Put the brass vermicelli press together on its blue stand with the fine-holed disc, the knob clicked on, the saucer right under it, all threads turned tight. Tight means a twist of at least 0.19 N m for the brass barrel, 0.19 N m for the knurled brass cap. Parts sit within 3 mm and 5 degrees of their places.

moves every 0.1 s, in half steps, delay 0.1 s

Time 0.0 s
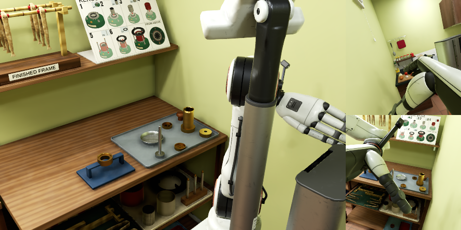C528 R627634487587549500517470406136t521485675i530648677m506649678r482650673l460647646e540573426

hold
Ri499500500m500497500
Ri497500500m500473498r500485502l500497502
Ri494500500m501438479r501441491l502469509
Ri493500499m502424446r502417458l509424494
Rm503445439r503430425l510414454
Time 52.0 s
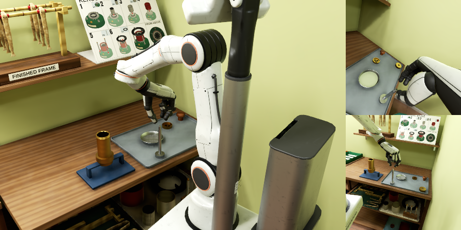C528 R488681582508600505577491563026t521543677i533590678m509590678r486557594l470556585e519574483

hold
R500500500
hold
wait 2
R501518498
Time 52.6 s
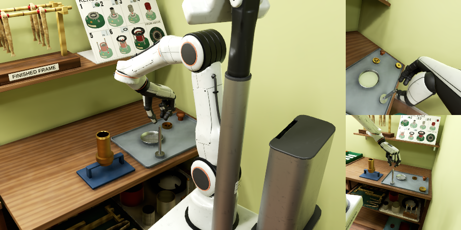C528 R488681583508600505577491563026t521543677i533590678m509590678r486557594l470556585e519575483

R501536498
R501546498501502498500
R500546500
R501540498500500500500
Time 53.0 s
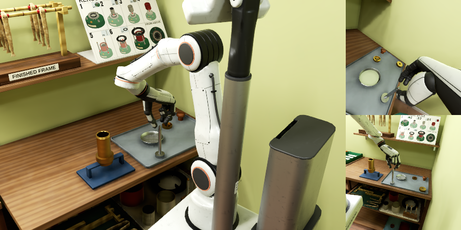C528 R488689582509599505578490562026t521543677i533590678m509590678r486557594l470556585e516576487

R503530499t500503500i500498500m500497500
R503520499t500506500i500493500m500495500
R501516498i500496500m500495500
Rt500505500i500495500m500495500
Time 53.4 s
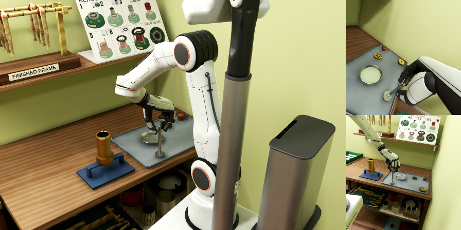C528 R488695582509599505578490562018t521546677i533586678m509586678r486557594l470556585e514577489

Rt500504500i500496500m500495500
Rt500501500i500499500m500499500
Rt500507498i500497499m500497498r500500498l501500498
Rt500504500i500496500m500495500r499500500l501500500
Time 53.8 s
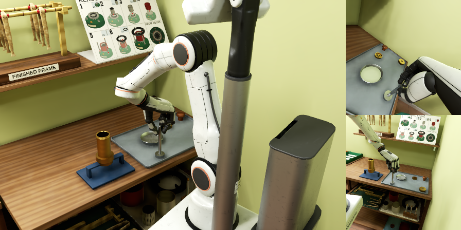C528 R488696582509599505577490562010t521550677i533582678m509582678r486557594l470556585e514577489

Rt500501500m500496500r500500501
Ri500501500m500501500r500500501l500500501
Rt501507498i499499499m500500499r500500498l500500499
Rt502515495i499496498m500496497r500500496l500500496
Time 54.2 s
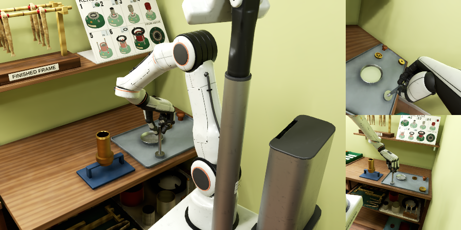C528 R488696582509599505577490562007t521552677i534580678m509580677r486557594l470556585e514577489

Rt502518494i499493498m500493497r500500496l501501496
Rt501515495i499492497r500500496l501501496
Ri498491497m499493497r500500496l501501496
Rt501514495i498490496r500501496
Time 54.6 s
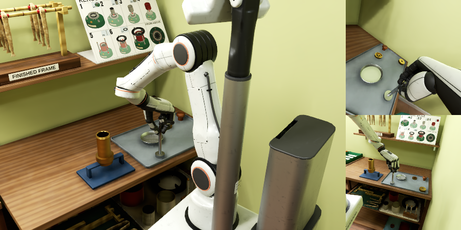C528 R488696582509599505577490562002t522556675i534580678m509578677r486557589l470557580e514577489

Rt501515495i498491497r500501496l500501497
Ri498490497m500496499r500501496l500501497
hold
Rr500501496l500501497
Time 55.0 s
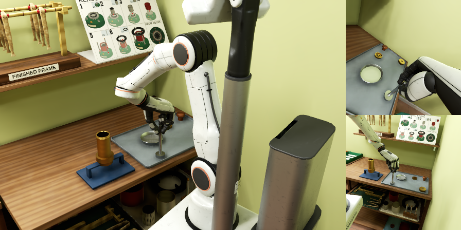C528 R488696582509599505577490562000t521557675i534580678m508576676r486558583l470558575e514577489

hold
R502488501
R502476501t502515495i497489496m500496498r499502499l500501499
R501462498
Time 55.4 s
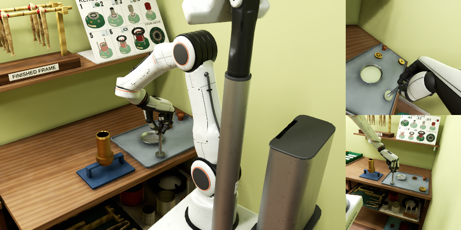C528 R488694583509599505578490562000t521557675i534580678m508576677r486559580l469559573e515576488

R497454497
R492454494500498500500r500502499
R490464493
R493480495500498500500
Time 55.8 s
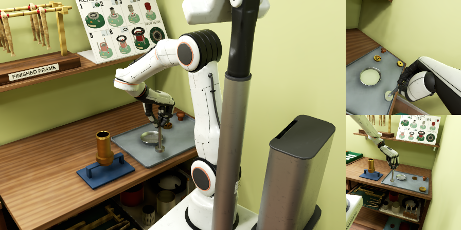C528 R487686582509599505577490563000t521557676i534580678m508576676r486561580l469560572e517575484

hold
hold
R488478493500496500500
R474458484500494500500
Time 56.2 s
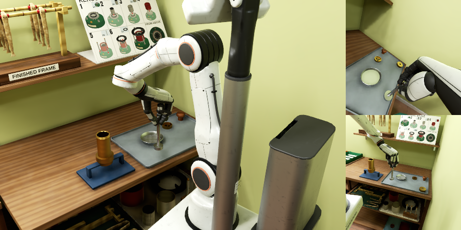C528 R486684581509599505576490564000t521557676i534580678m508576676r486561579l469560572e518575483

R459436474500490500500
R447426466500488500500
R442416464502486501500
R440418463502486501500
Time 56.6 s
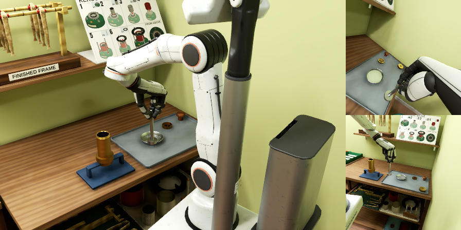C528 R476670576508599507571489570000t521557676i534580678m508576676r486561579l469560572e521573477

R438420462499486502500
R434424461499484502500
R431430459500482500500
R426438455502482501500i497488496m500497499
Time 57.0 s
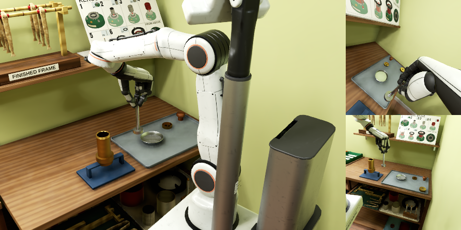C528 R461654568507599509563489577000t521557676i534580678m508576676r486561579l469560572e522573474

R420454453501482503500
R415468450499480502500
R421484455499480502500
R433498463499484502500
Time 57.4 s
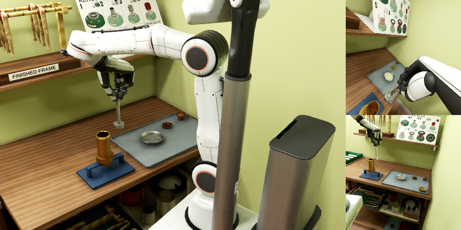C528 R443645558506599511551488585000t521557676i534580678m508576677r486561579l469560572e518574474

R451506472499488502500
R467510481499492502500
R484506491t503516495i497487495
R497502497499498502500
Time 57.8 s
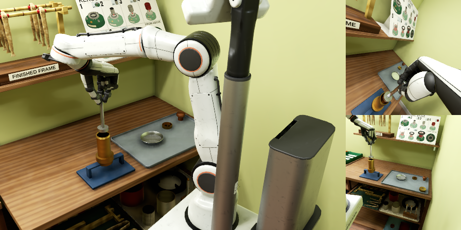C528 R433647553505599511545488589000t521557676i534580678m508576677r486561579l469560572e514574474

hold
hold
hold
R502496501
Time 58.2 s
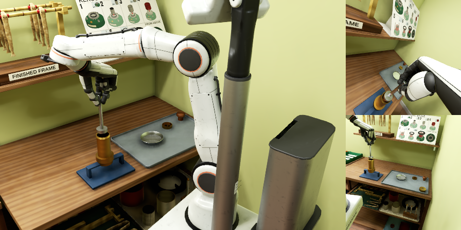C528 R433647553504599511544488589000t521557676i534580678m508576677r486561579l469560572e515574474

R502500501
R504508502
R504514502503500499500
R504516502
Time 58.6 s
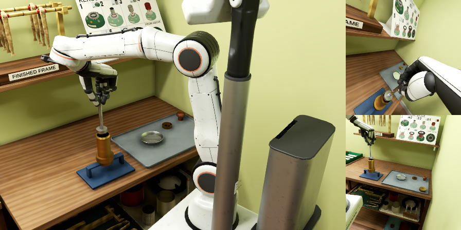C528 R433649553504599511544488589000t521557676i534580678m508576677r486561579l469560572e514574474

R503516499500500500500
R503518499
R503522499
R503530499
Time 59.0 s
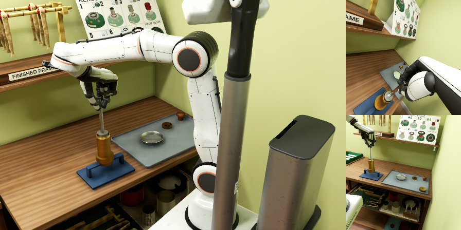C528 R433653553504599512544488589000t521557676i534580678m508576677r486561579l469560572e514574475

R503544499
R503560499
R502566501
R502562501
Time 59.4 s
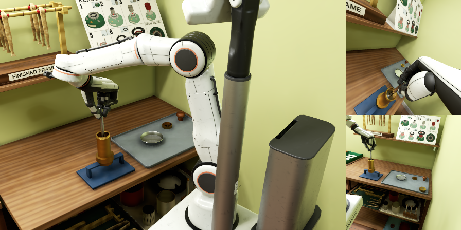C528 R433667553505599512544488589000t521557676i534580678m508576677r486561579l469560572e511575476

R503550499
R503536499i497486494m501497499
R503524499
R503516499
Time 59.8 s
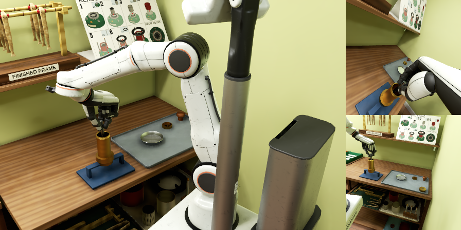C528 R433676553505599512544488589000t521557676i534580678m509576677r486561579l469560572e508576477

R503510499
hold
hold
R502500501t502512496i497489496m500498499
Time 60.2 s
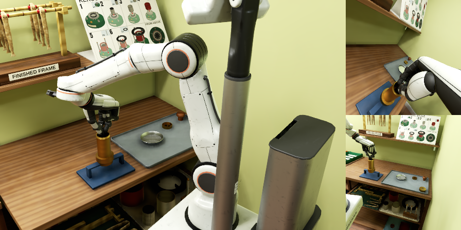C528 R433678553504599512544488589000t521557676i534579678m509577677r486561579l469560572e508576477

Rt501504499i499496499m500499500
Rt500499500i500501500m500501500
Rt500499500i500501500m500502500
R503500499t500498500i500502500m500502500
